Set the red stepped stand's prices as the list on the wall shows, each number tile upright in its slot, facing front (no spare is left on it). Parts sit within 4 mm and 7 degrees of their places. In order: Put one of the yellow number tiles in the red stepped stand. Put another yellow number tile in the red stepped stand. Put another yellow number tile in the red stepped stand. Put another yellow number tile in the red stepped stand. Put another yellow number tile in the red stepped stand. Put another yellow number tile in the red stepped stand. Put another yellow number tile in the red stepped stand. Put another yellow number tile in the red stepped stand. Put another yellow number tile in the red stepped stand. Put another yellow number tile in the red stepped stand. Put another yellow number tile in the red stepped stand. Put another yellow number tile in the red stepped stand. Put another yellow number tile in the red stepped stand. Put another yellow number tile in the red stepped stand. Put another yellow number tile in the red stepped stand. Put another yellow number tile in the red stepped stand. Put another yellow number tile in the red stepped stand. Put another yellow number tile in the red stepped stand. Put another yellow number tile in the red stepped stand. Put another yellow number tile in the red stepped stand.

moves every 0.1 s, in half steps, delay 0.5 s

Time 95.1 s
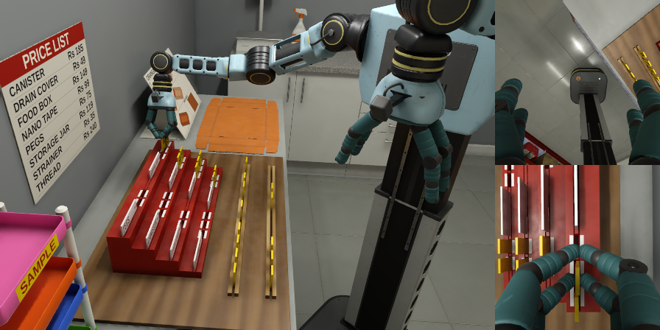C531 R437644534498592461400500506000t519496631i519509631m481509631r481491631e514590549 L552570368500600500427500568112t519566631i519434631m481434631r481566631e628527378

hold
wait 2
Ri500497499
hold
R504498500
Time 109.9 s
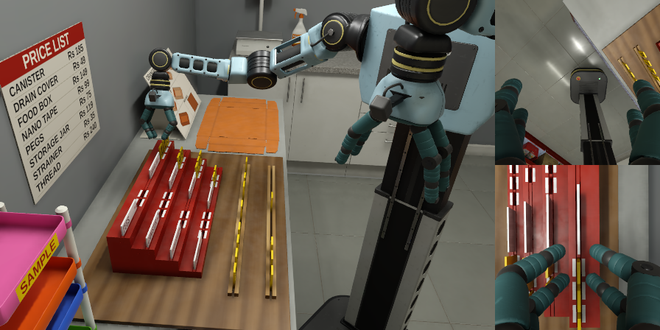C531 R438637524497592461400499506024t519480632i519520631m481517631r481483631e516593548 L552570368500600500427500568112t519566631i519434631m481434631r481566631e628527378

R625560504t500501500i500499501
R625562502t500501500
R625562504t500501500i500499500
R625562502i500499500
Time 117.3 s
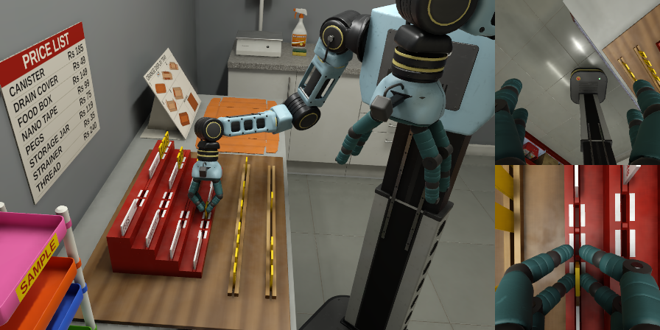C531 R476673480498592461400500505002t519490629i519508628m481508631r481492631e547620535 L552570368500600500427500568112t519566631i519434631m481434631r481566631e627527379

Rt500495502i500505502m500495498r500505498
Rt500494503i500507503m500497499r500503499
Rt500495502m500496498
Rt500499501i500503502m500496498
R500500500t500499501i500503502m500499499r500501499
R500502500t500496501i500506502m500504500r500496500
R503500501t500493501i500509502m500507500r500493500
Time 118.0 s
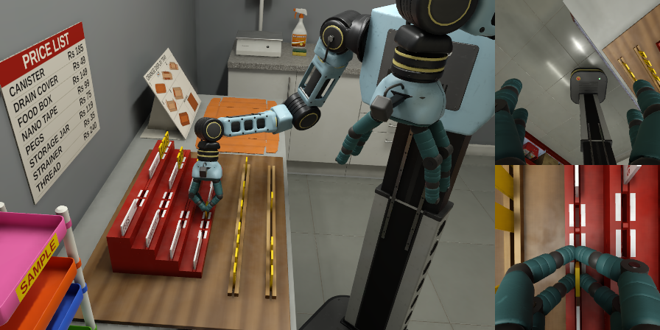C531 R476673480498592461400500505000t519492628i519505626m481508631r481492631e547620535 L552570368500600500427500568112t519566631i519434631m481434631r481566631e627527379

R503492501t500495500i500507501m500507500r500493500
R503470501
R503442501i500501500r500498500
R507408496t500501500m500501500
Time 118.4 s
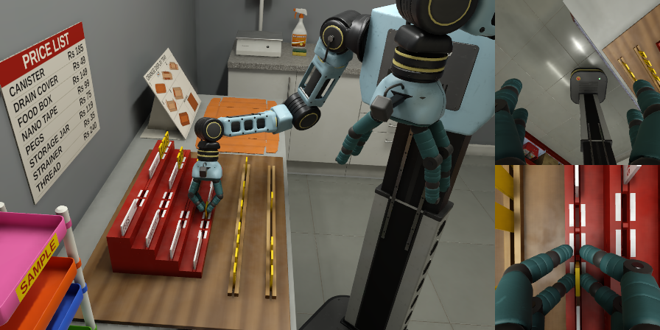C531 R476673480498592461400500505006t519488630i519510629m481509631r481491631e547620535 L552570368500600500427500568112t519566631i519434631m481434631r481566631e627527379

R518390488i500499500
R548404467
R578436443
R602476425t500501500i500499500
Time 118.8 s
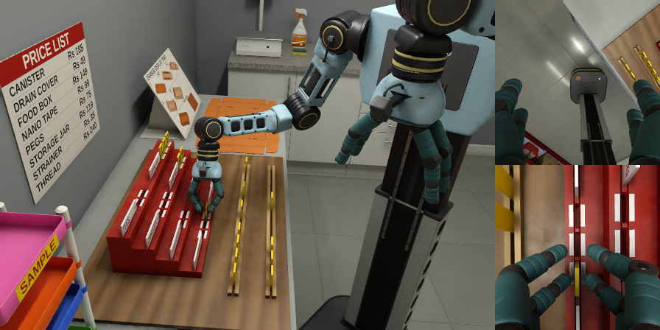C531 R476672480498592461400500505019t519482631i519518631m481515631r481484631e547620535 L552570368500600500427500568112t519566631i519434631m481434631r481566631e627527379

R612502417
R617516414
R617522414497500499500
R617524414
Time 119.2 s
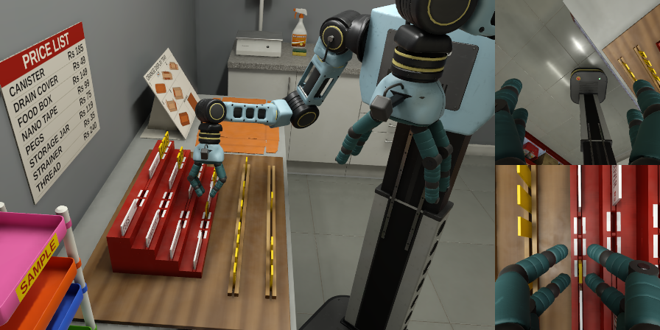C531 R480656477498592461400500506018t519483631i519517631m481516631r481484631e547620536 L552570368500600500427500568112t519566631i519434631m481434631r481566631e627527379

R616526417
R611534420
R598542430
R570552452
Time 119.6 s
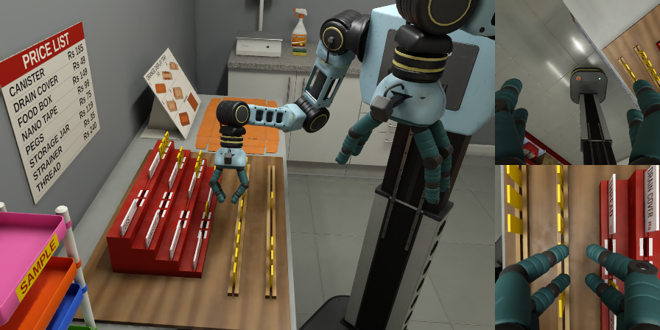C531 R495655466498592462400500506017t519484631i519517631m481516631r481484631e554622534 L552570368500600500427500568112t519566631i519434631m481434631r481566631e627527379

R538554474
R516540491
hold
hold
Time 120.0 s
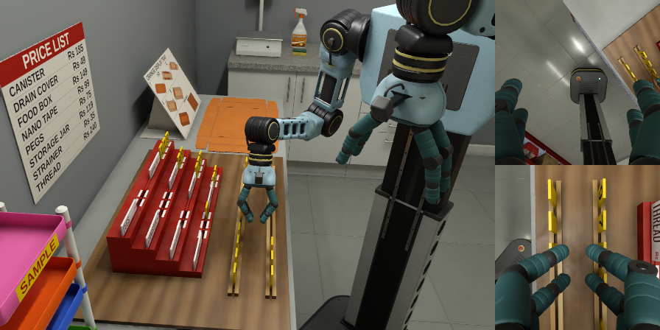C531 R514660452497592461400500506017t519484631i519517631m481516631r481484631e564624530 L553570368500600500427500568112t519566631i519434631m481434631r481566631e627527379

hold
hold
R501518502t500504500i500496500m500496500r500504500
R501532502
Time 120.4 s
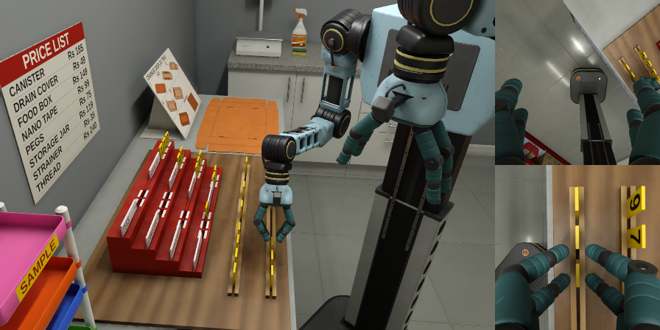C531 R523668445498592461400500506017t519484631i519517631m481516631r481484631e569624528 L553570367500600500427500568112t519566631i519434631m481434631r481566631e627527379

R501534502t500504500i500496500m500496500r500504500
Rt500504500i500496500m500496500r500504500
Rt500504500i500496500m500496500r500504500
Rt500504500i500496500m500496500r500504500
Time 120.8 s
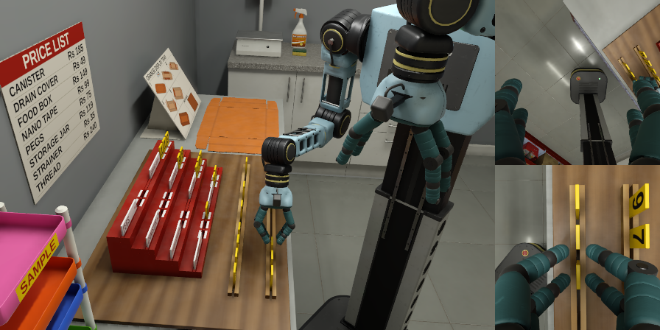C531 R523669445498592461400500505016t519484631i519517631m481516631r481484631e569624528 L553570368500600500427500568112t519566631i519434631m481434631r481566631e627527379

R501500502t500504500i500496500m500496500r500504500
R501500502t500504500i500496500m500495500r500505500
Rt500504500i500496500m500501500r500499500
Rt500502499i500496499m500495498r500505498
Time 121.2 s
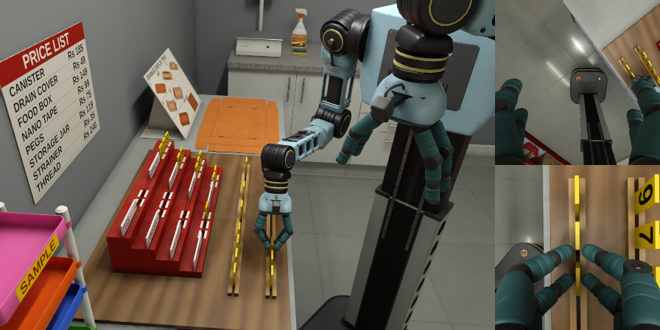C531 R523674445498592461400500505005t519490631i519511631m481511631r481489631e569624528 L553570368500600500427500568112t519566631i519434631m481434631r481566631e627527379

Rt500511494i500482490m500480489r500520489
R501494502t500507496i500489494m500486494r500514494
R501476502t500501499i500497498m500495498r500505498
R499454503
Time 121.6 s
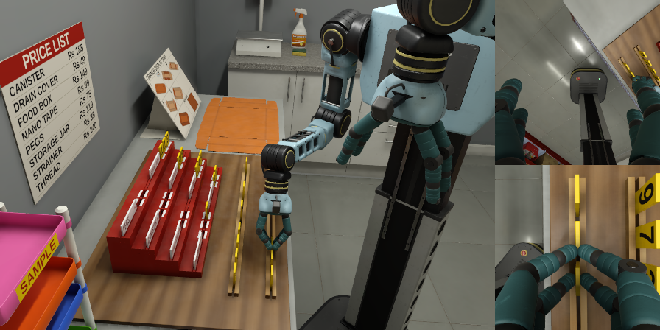C531 R523674445498592461400500505000t519494631i519508631m481509632r481491632e569624529 L553570368500600500427500568112t519566631i519434631m481434631r481566631e627527379

R489428509i500498499
R474412515r500505498
R446424530
R419448543
R399474553
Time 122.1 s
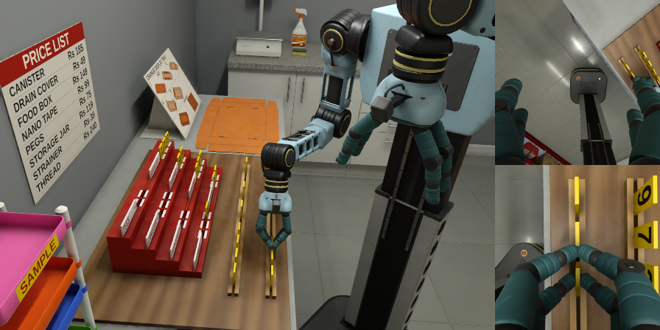C531 R523673445498592461400500505000t519494630i519507630m481509631r481492631e569624529 L553570368500600500427500568112t519566631i519434631m481434631r481566631e627527379

R391488558
R388496562
R388498562
R387498560
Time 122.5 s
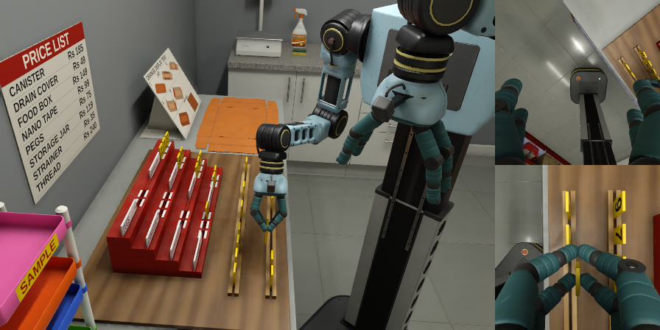C531 R517660448498592460400500506000t519494630i519507630m481509631r481492631e566624528 L553570368500600500427500568112t519566631i519434631m481434631r481566631e627527379

R389502559
R399518553
R414538547i500497499
R442550532
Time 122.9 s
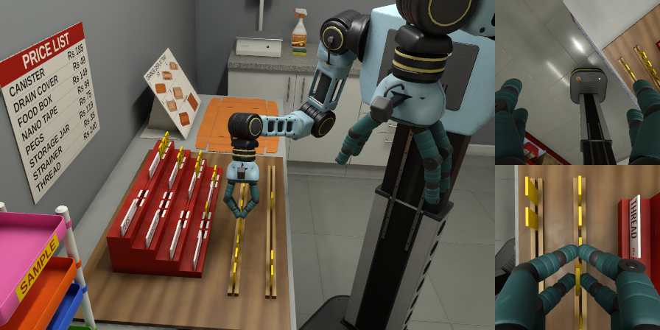C531 R499658457498592460400501505000t519494630i519507630m481509631r481492631e557624530 L552570368500600500427500568112t519566631i519434631m481434631r481566631e627527379

R471552518
R492538507
hold
hold
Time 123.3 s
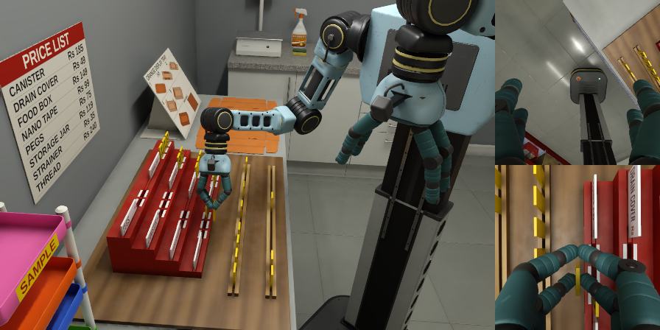C531 R481660466499592460400501505000t519494630i519507630m481509631r481492631e546622530 L552570368500600500427500568112t519566631i519434631m481434631r481566631e628527379

hold
hold
hold
R504502503
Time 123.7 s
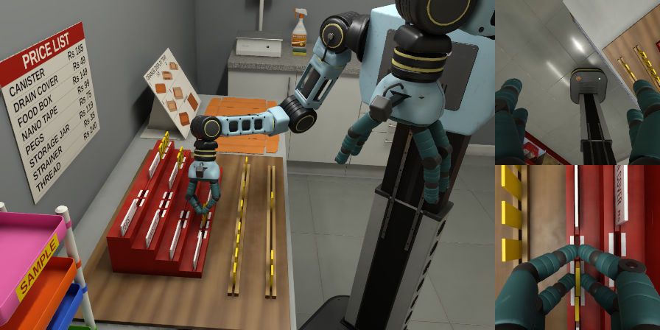C531 R475668470498592460400501505000t519494630i519507631m481509631r481492631e543621530 L552570368500600500427500568112t519566631i519434631m481434631r481566631e628527379

R504504503
R504514503
R503520501
R503524501
R503522501
R503514501
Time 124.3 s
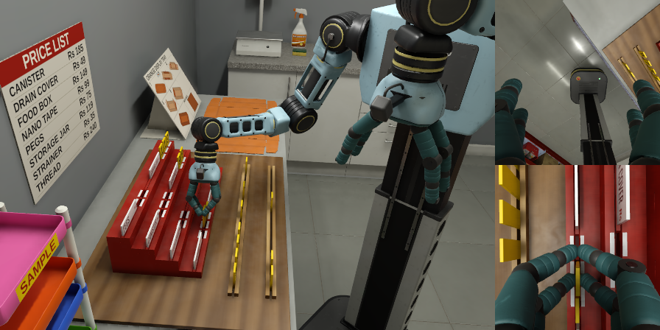C531 R476668470498592461400500506000t519494630i519507631m481509631r481492631e543621530 L552570368500600500427500568112t519566631i519434631m481434631r481566631e627527379

hold
hold
hold
R503502501t500501500i500498499m500496498r500504498
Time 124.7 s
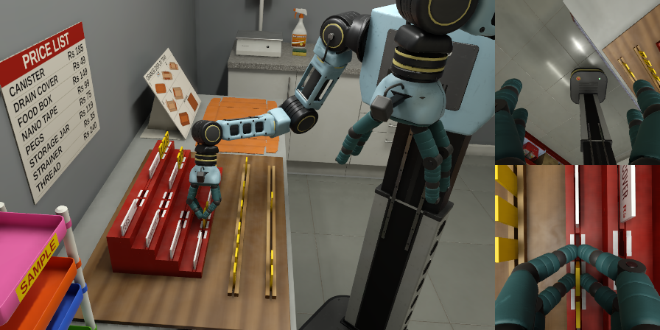C531 R476671470498592461400500506000t519494630i519507631m481509631r481492631e544621530 L552570368500600500427500568112t519566631i519434631m481434631r481566631e628527379

Rt500496500i500502499m500501499r500499499
Rt500492501i500507501m500505500r500494500
R501496502t500491500i500509500m500507500r500493500
R501474502t500493501i500507501m500507501r500493501
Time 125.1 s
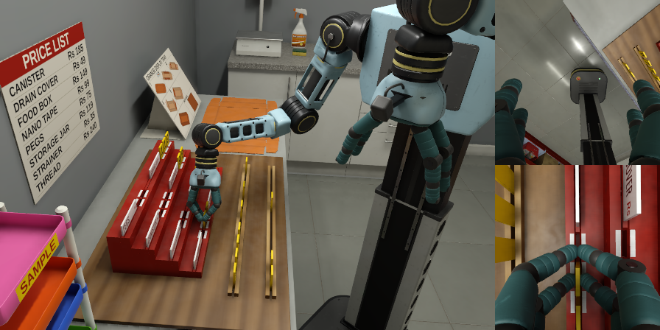C531 R476673470498592461400500506000t519494630i519507631m481509631r481492631e544621529 L553570368500600500427500568112t519566631i519434631m481434631r481566631e628527379

R501448502m500504500r500496500
R506414503
R516396507
R543410524
R572444543
